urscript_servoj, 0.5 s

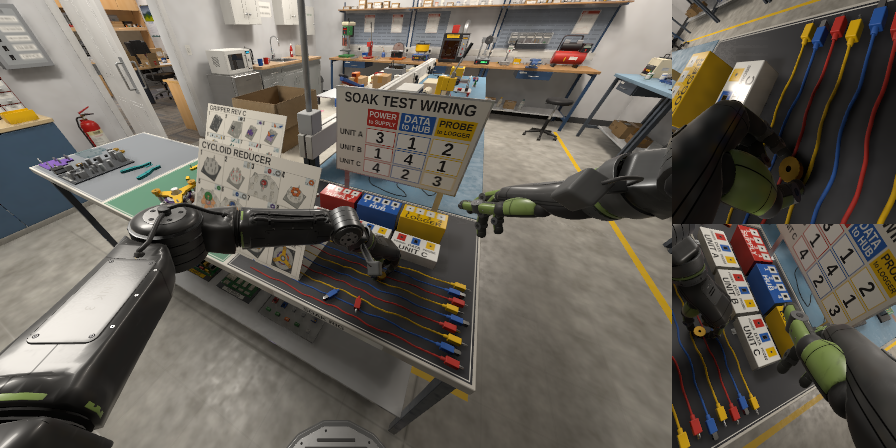R joints 101 78 -66 133 90 -87 44, 364 -270 1125, 0 -1 -100, 98 21 0, 0, tips 56 104 74, 20 76 125, 4 133 118, -10 74 120, -40 123 85. L joints 85 10 -100 86 79 -42 10, 470 -124 895, 1 -1 -100, -36 93 -1, 12, tips 15 -28 125, 15 -65 126, 6 -44 74, -10 -40 66, -21 -39 59. Torso joints 418. Base. Head 0 41. Camera 106 -3 1394, 75 0 -66, 0 -100 0
servoj([1.7691, 1.3691, -1.1562, 2.3275, 1.5686, -1.5249, 0.7642]) # right
rq_move(255) # right
set_thumb([0.056, 0.104, 0.074]) # right
set_index([0.020, 0.076, 0.125]) # right
set_middle([0.004, 0.133, 0.118]) # right
set_ring([-0.010, 0.074, 0.120]) # right
set_little([-0.040, 0.123, 0.085]) # right
servoj([1.4873, 0.1813, -1.7382, 1.4928, 1.3875, -0.7319, 0.1771]) # left
rq_move(224) # left
set_thumb([0.015, -0.028, 0.125]) # left
set_index([0.015, -0.065, 0.126]) # left
set_middle([0.006, -0.044, 0.074]) # left
set_ring([-0.010, -0.040, 0.066]) # left
set_little([-0.021, -0.039, 0.059]) # left
set_torso([0.418])
set_base([0.000, 0.000, 0.0000])
set_head([0.0010, 0.7213])

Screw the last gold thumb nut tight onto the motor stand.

set_thumb([0.055, 0.104, 0.074]) # right
set_index([0.020, 0.077, 0.125]) # right
set_little([-0.040, 0.122, 0.086]) # right
servoj([1.4858, 0.1804, -1.7406, 1.4910, 1.3889, -0.7344, 0.1758]) # left
rq_move(255) # left
set_thumb([0.016, -0.041, 0.121]) # left
set_index([0.017, -0.050, 0.121]) # left
set_middle([0.006, -0.044, 0.069]) # left
set_ring([-0.010, -0.040, 0.061]) # left
set_little([-0.020, -0.040, 0.055]) # left
set_base([0.000, 0.000, 0.0001])
set_head([0.0028, 0.7201])
